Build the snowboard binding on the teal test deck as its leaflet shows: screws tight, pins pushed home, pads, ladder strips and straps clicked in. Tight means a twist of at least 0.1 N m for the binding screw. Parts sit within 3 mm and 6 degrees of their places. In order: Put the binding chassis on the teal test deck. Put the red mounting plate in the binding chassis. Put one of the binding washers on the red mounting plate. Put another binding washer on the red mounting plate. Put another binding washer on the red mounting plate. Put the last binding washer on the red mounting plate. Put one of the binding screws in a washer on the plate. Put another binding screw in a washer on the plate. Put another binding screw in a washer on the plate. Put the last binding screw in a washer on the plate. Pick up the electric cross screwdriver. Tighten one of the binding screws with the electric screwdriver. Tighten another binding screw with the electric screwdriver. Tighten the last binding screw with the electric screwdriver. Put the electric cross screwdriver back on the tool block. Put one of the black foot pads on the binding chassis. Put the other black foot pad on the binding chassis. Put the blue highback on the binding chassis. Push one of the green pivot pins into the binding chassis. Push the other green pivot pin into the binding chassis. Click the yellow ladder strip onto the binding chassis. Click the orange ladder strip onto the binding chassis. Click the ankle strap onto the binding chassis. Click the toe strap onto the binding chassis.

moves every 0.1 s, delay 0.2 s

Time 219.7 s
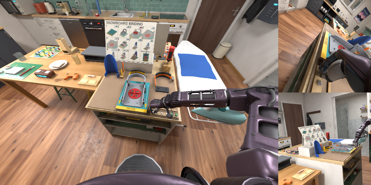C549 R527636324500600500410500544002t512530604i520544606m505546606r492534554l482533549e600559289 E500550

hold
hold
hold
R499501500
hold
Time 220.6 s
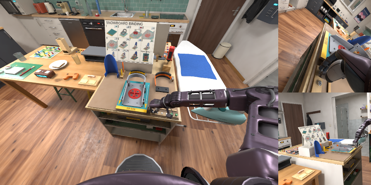C549 R527636324500600500410500544003t513530604i520544606m505546605r492534553l482533547e600559289 E500550

R499481501t500501500
R495479505t499502501i500499500m500496500r500500503l500500503e499484503
R489477512501502500500
R482476521501504500500t500503500
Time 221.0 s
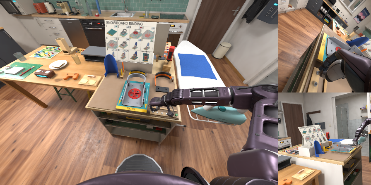C549 R527629324500600500410500544000t513532604i519542605m505545605r492535552l482533547e600554289 E500550

R478476528500505500500t500502500m500499500
R474479532500505500500t500504498i500497499m500499499r500500499l500500499
R481487522500504500500r500500498l501500498
R492495508
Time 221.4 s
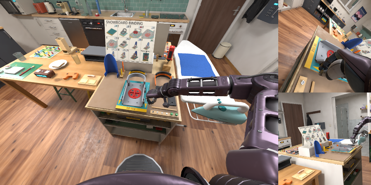C549 R521620332500600500412499548000t513534605i520542605m505542605r492534555l482533550e596549294 E500550

Rt500503499r500500498l500500498
R500499498l500500499
R501500496t500502500i499500500m499500500
R505502492501500499500t500497501i500505501m500506501r500500501l500500501
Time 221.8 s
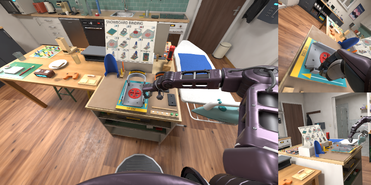C549 R516616338500600500414500551000t513534604i520541605m505542605r492534553l482533548e591548297 E500550

R511505484502499498500t500492501i501511501m500511501r500500502
R516509477502499498500t500490500i500512500m500511500
R518514475501497499500r500500502l500500501
R516518476499495500500l500500501
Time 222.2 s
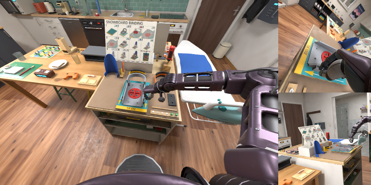C549 R519617335501600502414500550002t512532605i520545606m505547605r492534553l482533548e594548295 E500550

R512518480498495501500
R508514486498496501500l501500501
R504509491498497501500
hold
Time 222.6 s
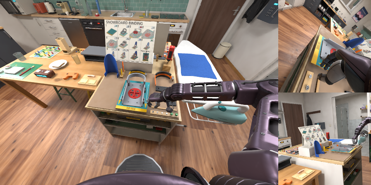C549 R526624325501600502411500546018t512524604i520554605m505554605r492534555l482533549e601552289 E500550

hold
R499501500
R499508500
R499514501
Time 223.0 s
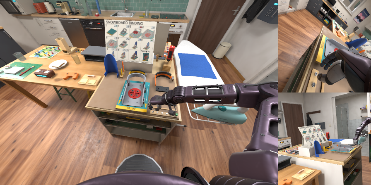C549 R527627323500600500410500543018t512524604i520554605m505554605r492534555l482533550e602553288 E500550

R499516501
R500515501
R500512500
R499509500
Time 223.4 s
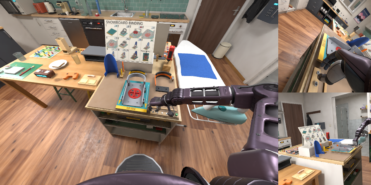C549 R527632324500600500410500543018t512524604i520554605m505554605r492534555l482533550e601556289 E500550

hold
hold
hold
Rt500505500i500495500m500496500
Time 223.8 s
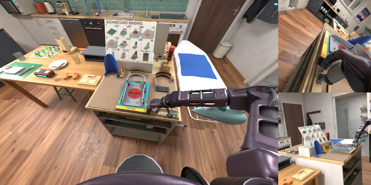C549 R527636324500600500410500543018t512524604i520554605m505554605r492534555l482533550e600558289 E500550

hold
Ri500494500m500496500
R499500499t500504500i500494500m500496500
Rt500504500i500494500m500496500e498497502
Rt500504500i500494499m500496500
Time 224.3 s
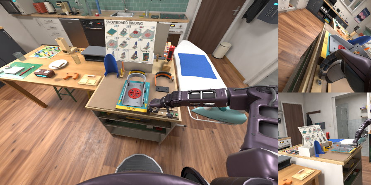C549 R527636324500600500410500543009t513528604i520550606m505551605r492534555l482533550e600558289 E500550

R499500500500500499500t500499500i499499499m500496500
Ri499500499m500495500
Rt501503499i499498499m501500500
Rt501508498i499496499m500501499r500500499l500500499
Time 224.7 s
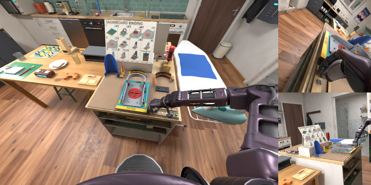C549 R527636324500600500410500543004t512529605i521546606m505546605r492534555l482533550e599558290 E500550

Rr500500498l500500498
Rt501506499m500499499
Rt501504499r500500498l500500498
Rr500500498
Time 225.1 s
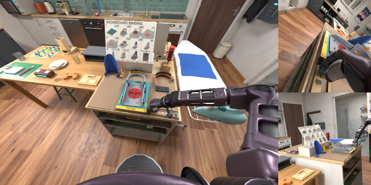C549 R527636324500600500410500543004t512530604i520546606m505547605r492534555l482533549e599558290 E500550

hold
R499497499
R499492499
R499487499
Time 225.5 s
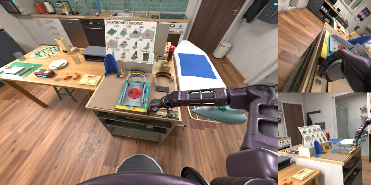C549 R527636324500600500410500543004t512530605i520546606m505546605r492534552l482533547e599558290 E500550

R499483499
R496480503500501500500
R491478508500503500500t500502500i500499500
R485476515500505500500t500502501i501499501m500497501r500500503l500500503
